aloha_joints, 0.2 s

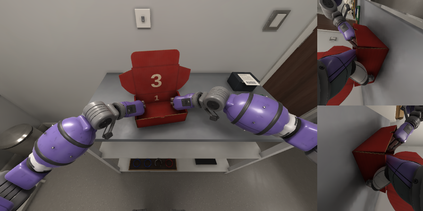R joints 81 51 -67 107 60 -37 -63, 574 -109 22, 75 -1 -66, -12 98 -15, 3, tips 15 39 123, 20 58 124, 4 58 125, -13 57 122. L joints 50 41 -36 122 32 -54 -43, 527 112 27, 71 15 -69, -20 98 1, 4, tips 14 -38 123, 20 -57 123, 4 -57 125, -13 -58 121. Torso joints 385. Base. Head 0 48. Camera 179 0 442, 67 0 -74, 0 -100 0
[0.869, 0.719, -0.621, 2.134, 0.563, -0.943, -0.750, 0.04, 0.014, -0.038, 0.123, 0.020, -0.057, 0.123, 0.004, -0.057, 0.125, -0.013, -0.058, 0.121, 1.409, 0.884, -1.177, 1.866, 1.041, -0.637, -1.102, 0.04, 0.015, 0.039, 0.123, 0.020, 0.058, 0.124, 0.004, 0.058, 0.125, -0.013, 0.057, 0.122, 0.385, 0.000, 0.000, 0.000, 0.000, 0.839]

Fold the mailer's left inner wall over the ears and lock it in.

[0.860, 0.733, -0.613, 2.145, 0.566, -0.909, -0.763, 0.00, 0.020, -0.072, 0.104, 0.020, -0.043, 0.117, 0.004, -0.046, 0.120, -0.012, -0.053, 0.120, 1.397, 0.881, -1.180, 1.859, 1.021, -0.629, -1.096, 0.00, 0.020, 0.073, 0.105, 0.020, 0.042, 0.117, 0.005, 0.046, 0.120, -0.012, 0.054, 0.121, 0.385, 0.000, 0.000, 0.000, 0.000, 0.839]
